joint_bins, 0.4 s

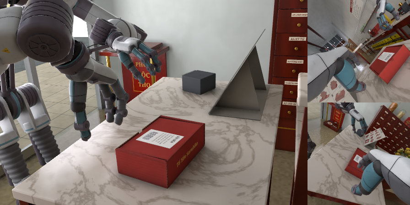R joints 72 57 -58 90 106 -78 -60, 668 -299 202, -1 0 -100, 6 100 0, 70, tips 21 13 153, 30 103 155, 6 103 154. L joints 45 49 -59 139 -6 -71 52, 569 85 200, 57 3 -82, -77 36 -52, 69, tips 21 -13 154, 30 -103 155, 6 -103 155. Torso joints 551. Base. Camera 1079 -775 482, -46 81 -36, 88 48 -6

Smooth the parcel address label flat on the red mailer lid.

128 128 128 128 128 128 128 149 128 128 128 128 128 128 128 128 128 128 128 128 128 128 128 128 149 128 128 128 128 128 128 128 128 128 128 128 128 128
